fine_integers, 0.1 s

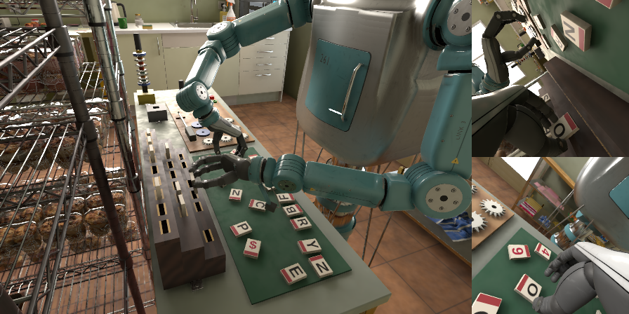R 367 -126 51, 3 2 -100, -98 18 -2, 38, tips 15 20 125, 21 73 125, 4 73 125. L 500 38 107, 98 -2 -19, 2 100 -3, 28, tips 15 -23 125, 21 -65 126, 4 -66 125. Base. Camera 597 563 501, -30 -79 -53, -94 33 3
36691,-12638,5065,-19911,23889,-21,3788,1514,2049,12468,2104,7338,12534,393,7337,12513,50007,3819,10675,-85,17581,-437,2802,1508,-2259,12495,2128,-6497,12606,386,-6625,12508,0,0,0

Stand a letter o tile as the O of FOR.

36646,-12713,4538,-20903,23514,194,3824,1526,2025,12470,2100,7296,12531,397,7329,12496,50363,3759,10458,-588,17392,-365,1324,1594,-2979,12391,2098,-5947,12482,392,-6580,12521,-12,-8,0
